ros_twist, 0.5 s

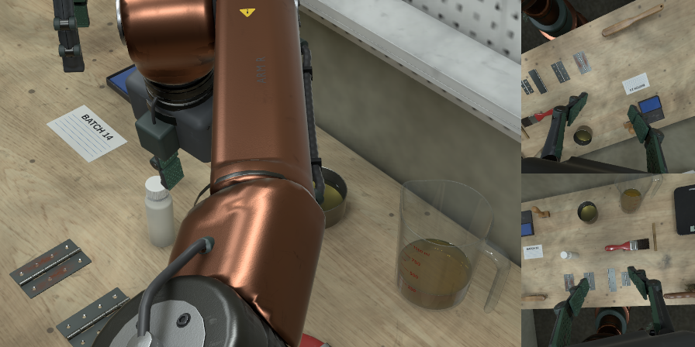R 574 -110 301, 18 10 -98, 16 -98 -7, 86. L 639 238 288, 0 0 -100, 61 79 0, 89. Camera 186 -623 950, 48 53 -69, 74 -67 1

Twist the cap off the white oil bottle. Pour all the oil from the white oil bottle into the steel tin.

right_twist: {linear: {x: 0.028, y: 0.129, z: -0.172}, angular: {x: 0.36, y: -0.72, z: 0.58}}
right_gripper: {position: 0.080}
left_twist: {linear: {x: 0.015, y: -0.156, z: -0.090}, angular: {x: -0.01, y: 0.00, z: -1.98}}
left_gripper: {position: 0.080}
